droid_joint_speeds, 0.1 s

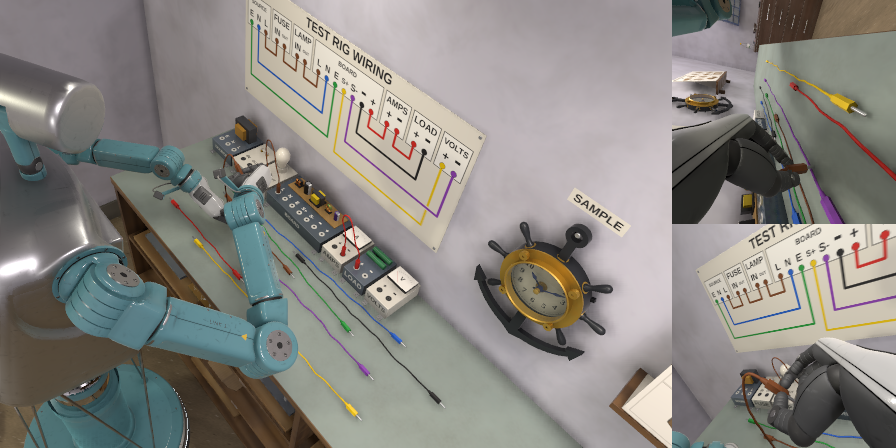R joints 55 36 -53 122 38 -50 95, 494 14 255, 3 87 -50, 100 0 5, 1, tips 17 35 106, 19 56 108, 6 45 64. L joints 40 37 -54 109 49 -44 -47, 494 71 44, 57 -7 -82, 0 100 -9, 0, tips 15 -37 125, 16 -59 126, 6 -44 73. Torso joints 297. Base. Camera -46 -777 1136, 52 44 -73, 74 -66 13

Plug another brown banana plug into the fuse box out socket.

[0.00, 0.00, 0.00, 0.00, 0.00, 0.00, 0.00, 1.00, 0.000, 0.000, 0.000, 0.000, 0.000, 0.000, 0.000, 0.000, 0.000, 0.00, 0.00, 0.00, 0.00, 0.00, 0.00, 0.00, 1.00, 0.000, 0.000, 0.000, 0.000, 0.000, 0.000, 0.000, -0.001, -0.016, 0.000, 0.000, 0.000, 0.00]
